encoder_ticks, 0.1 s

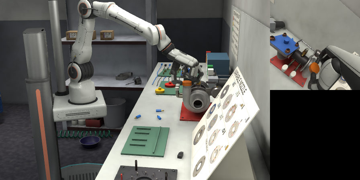R joints 46 10 101 21 42 -61, 555 -380 990, 6 -2 -100, 96 -29 6, 24, tips 24 35 154, 24 96 156, 9 64 89, -15 61 80, -31 59 72. Torso joints 427. Base. Camera 27 -1835 1450, 17 94 -30, 98 -19 -3
2571,2165,3201,2292,2528,1353,24,24,35,154,24,96,156,9,64,89,-15,61,80,-31,59,72,427,0,0,2048

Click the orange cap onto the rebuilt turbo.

2570,2164,3203,2294,2525,1352,8,25,44,152,26,86,153,9,64,89,-14,61,80,-31,59,72,427,0,0,2048
